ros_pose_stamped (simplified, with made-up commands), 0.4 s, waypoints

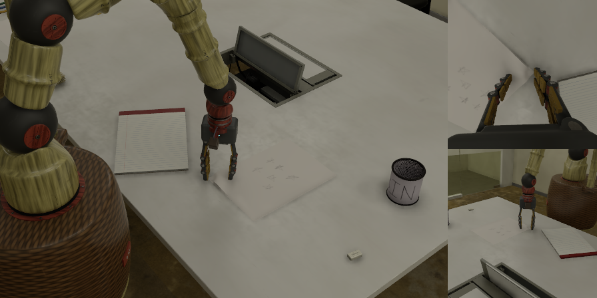R 370 350 22, -3 0 -100, -100 0 3, 57. Camera 577 -914 1165, -12 76 -64, 99 14 -1
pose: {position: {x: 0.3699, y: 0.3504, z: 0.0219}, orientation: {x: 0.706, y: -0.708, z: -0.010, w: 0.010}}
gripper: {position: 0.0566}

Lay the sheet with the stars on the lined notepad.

pose: {position: {x: 0.3790, y: 0.3483, z: 0.0219}, orientation: {x: 0.727, y: -0.686, z: -0.016, w: 0.017}}
gripper: {position: 0.0299}
